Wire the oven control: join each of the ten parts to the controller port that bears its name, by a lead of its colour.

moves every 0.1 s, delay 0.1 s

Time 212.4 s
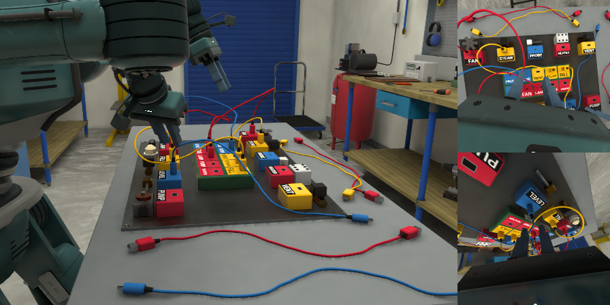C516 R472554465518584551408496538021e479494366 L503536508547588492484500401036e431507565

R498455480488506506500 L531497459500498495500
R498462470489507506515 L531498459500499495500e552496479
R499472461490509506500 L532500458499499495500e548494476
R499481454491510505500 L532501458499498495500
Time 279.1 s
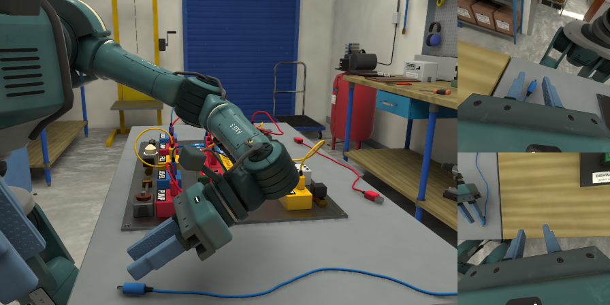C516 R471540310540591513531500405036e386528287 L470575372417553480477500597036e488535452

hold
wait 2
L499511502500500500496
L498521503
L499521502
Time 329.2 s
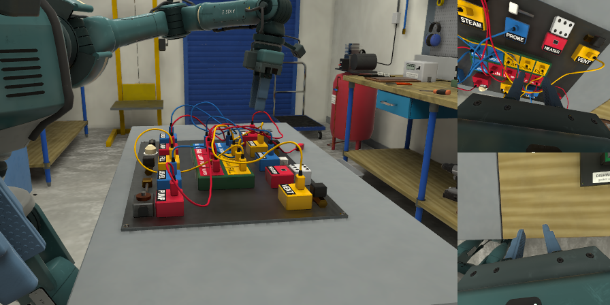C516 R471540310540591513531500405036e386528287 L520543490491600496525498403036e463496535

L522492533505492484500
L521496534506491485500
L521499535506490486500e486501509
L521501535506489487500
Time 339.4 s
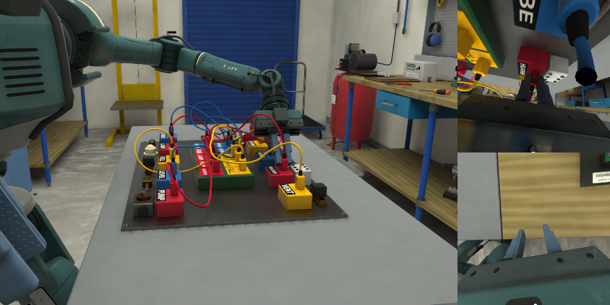C516 R471540310540591513531500405036e386528287 L533574477510574434599499514021e458517540

hold
L501493500
L500480500
L500467500503503501500
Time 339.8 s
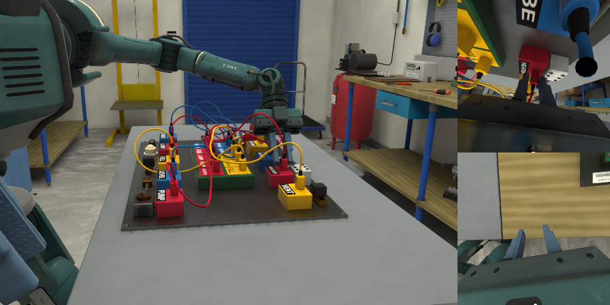C516 R471540310540591513531500405036e386528287 L533571477510574434599499514021e458516540

L500459500509507501500
L501456500513510501500e516480491
Re499499500 L501454500514511501500e519477488
L501454500514511501500
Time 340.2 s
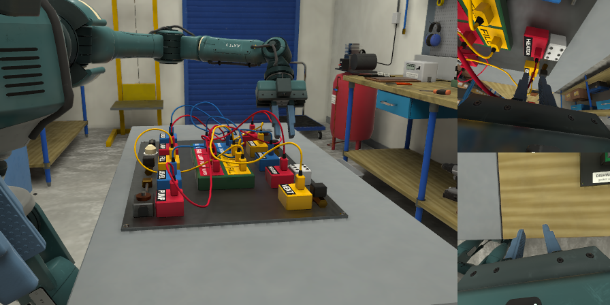C516 R471540310540591513531500405036e385528287 L533553477502583444600499503021e464508537

L501456500514511500500
L501460500513511499515
L500467500513511499500
L500478500511509499500
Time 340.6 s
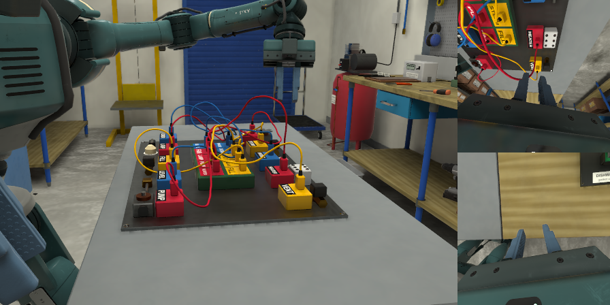C516 R471540310540591513531500405036e385528287 L533534477495593463599500486021e471499530

L501490500
L500498500501501500500
L500501500
hold
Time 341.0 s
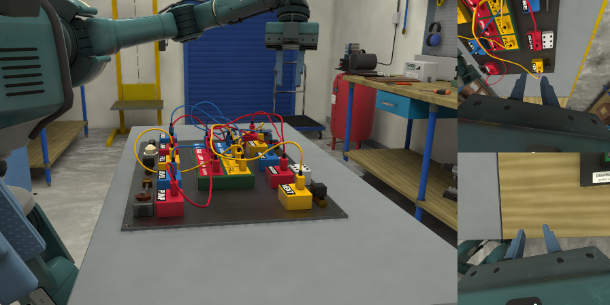C516 R471540310540591513531500405036e385528287 L533530477494595470598500480033e473497528

hold
hold
L493500507498507500500
L486500515497515501500
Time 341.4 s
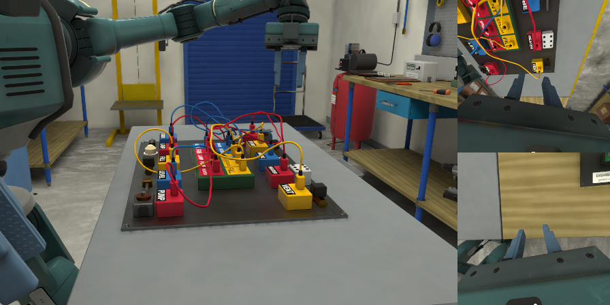C516 R471540310540591513531500405036e385528287 L532530478492595470597500476036e472498529

L481501520497518502500
L479501522497518502500
L477501523496517502500
L475503525496517502500
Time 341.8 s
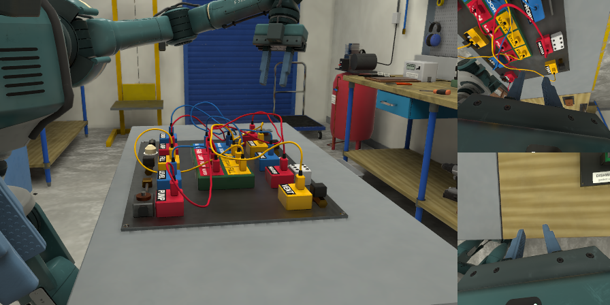C516 R471540310540591513531500405036e385528287 L523530487482593468587500451036e467500534

L475505525497518502500
L476507524497518502500
L478511523497517503500
L479517521498517503500
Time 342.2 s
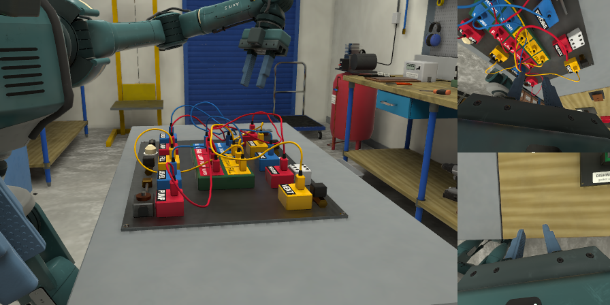C516 R471540310540591513531500405036e385528287 L512534498470591470571500429036e460503539

L483524517498518503500
L488530512498518503500
L493533507498517503500
L496534504498517503500e506506496
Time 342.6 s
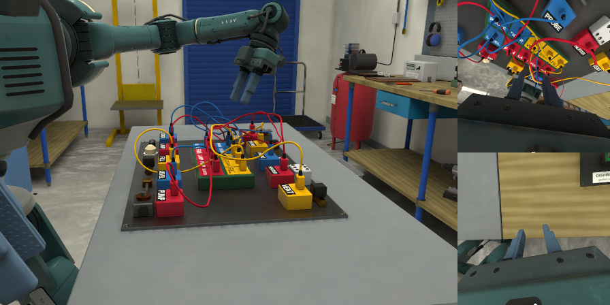C516 R471540310540591513531500405036e385528287 L507546504459588477549500413036e458507540

L498533502499518504500e510505493
L500530500499518503500
L500525499499517503500
L500520500499516503500
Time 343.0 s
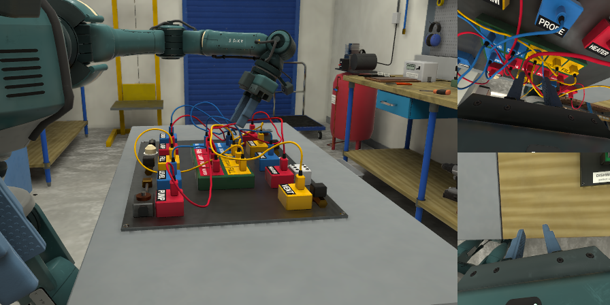C516 R471540310540591513531500405036e386528287 L506560504450586488524500403036e463510537

L500512500500510502500
hold
hold
hold
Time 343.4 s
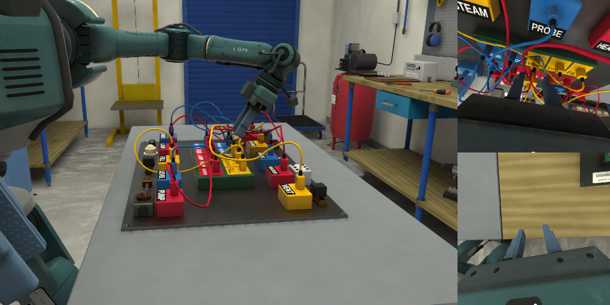C516 R471540310540591513531500405036e386528287 L506563504447585493515501401036e465511536

hold
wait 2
L501501502500500500504
L501503504
L501508503
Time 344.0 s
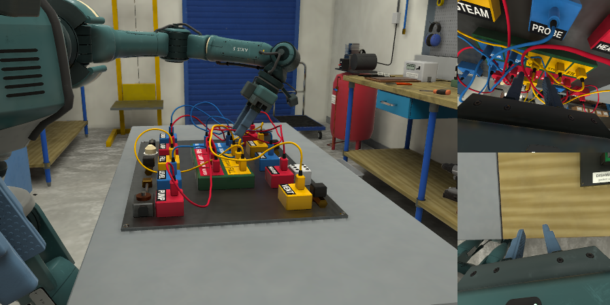C516 R471540310540591513531500405036e386528287 L506563505447585493515501401040e465511536

L501512501
L501514499
L500515498
L500515498
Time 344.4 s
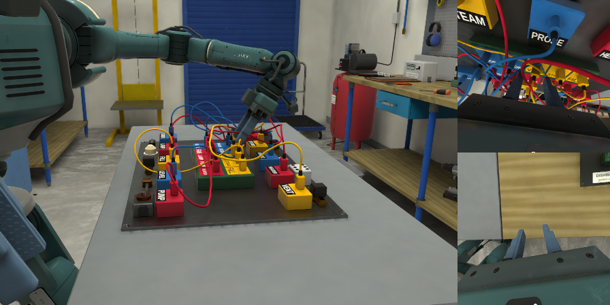C516 R471540310540591513531500405036e386528287 L507569505447585493515501401040e466513535

L500513498
L500508498
hold
hold
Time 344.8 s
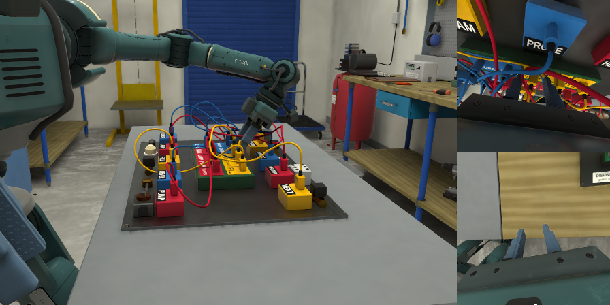C516 R471540310540591513531500405036e386528287 L507573504447585493515501401040e466514534

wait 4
L500500500500500500460
hold
hold
hold
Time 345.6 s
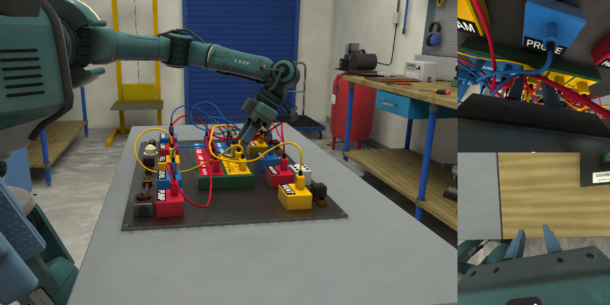C516 R471540310540591513531500405036e386528287 L507573504447585492515501401024e466514535

hold
hold
L500500501
L500497501
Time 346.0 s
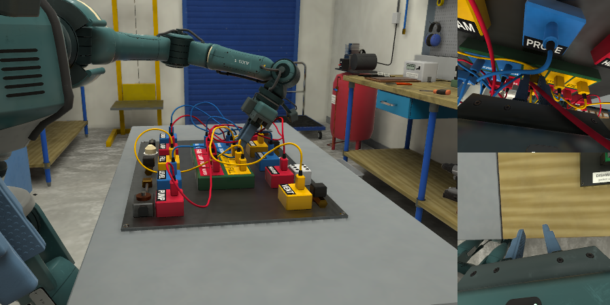C516 R471540310540591513531500405036e386528287 L507573504447585492515500401018e466514535

L500494501
L500490500
L501489500
L501492500
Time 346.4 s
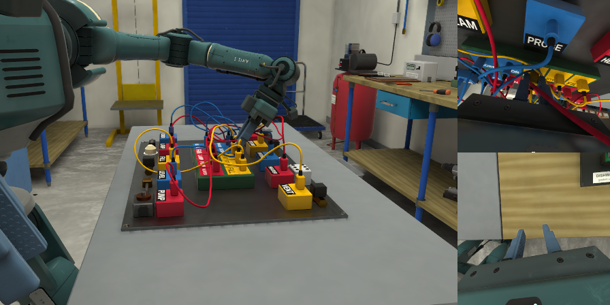C516 R471540310540591513531500405036e386528287 L507570504448585492515501401018e466513535

L500499500
hold
hold
hold
hold
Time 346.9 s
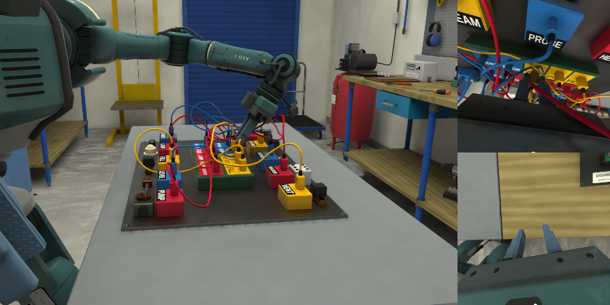C516 R471540310540591513531500405036e386528287 L507569504447585493515501401018e466513535

hold
L501502500501500503500
L501503499501500506500
L502503498501500505500
L503502498
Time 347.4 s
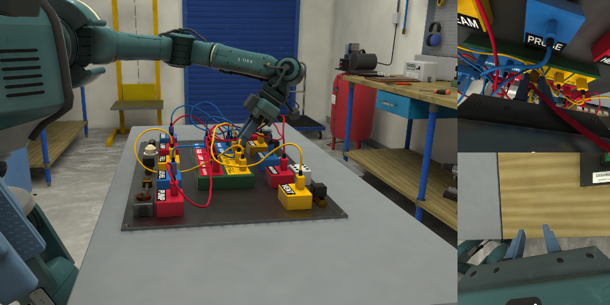C516 R471540310540591513531500405036e386528287 L507570504442581493515503401018e469514532

L506501497
L511500496
L514500495e512496489
L513500496e512493489
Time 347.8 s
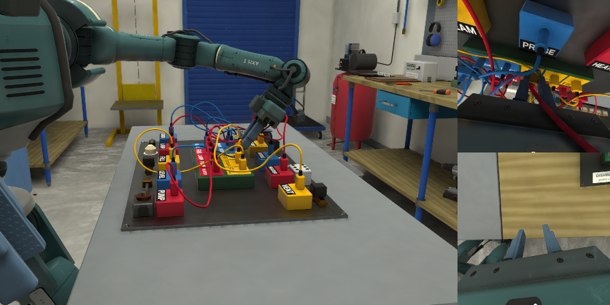C516 R471540310540591513531500405036e386528287 L511571502442581494515503401018e473513529

L503498500e502493498
L491496504
L485497505
L486498505
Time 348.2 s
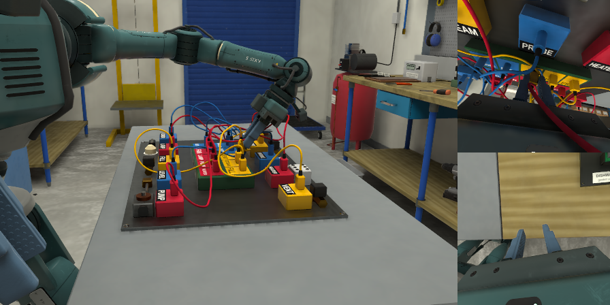C516 R471540310540591513531500405036e386528287 L509570503442582494515503401018e471511531

L492499503
hold
L499500500
hold
hold
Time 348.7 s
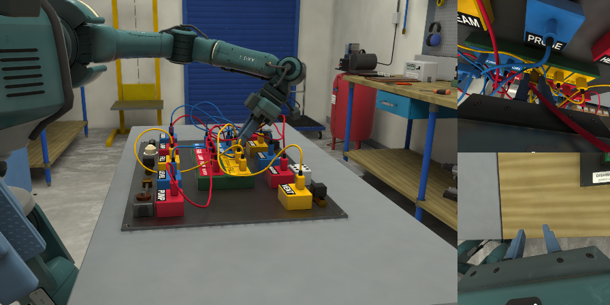C516 R471540310540591513531500405036e385528287 L507569504442581494515503401018e469511532

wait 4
L500502500
L500506500
L500511500
L500513501
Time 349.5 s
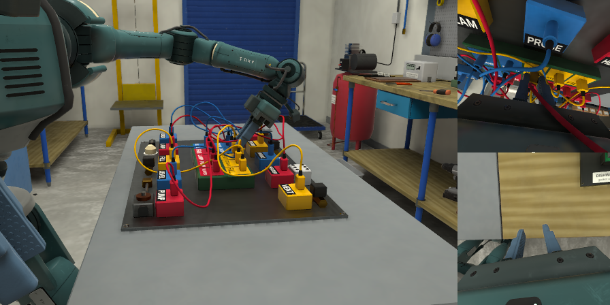C516 R471540310540591513531500405036e385528287 L507572504442581494515503401018e469512532

L500510501
hold
hold
hold
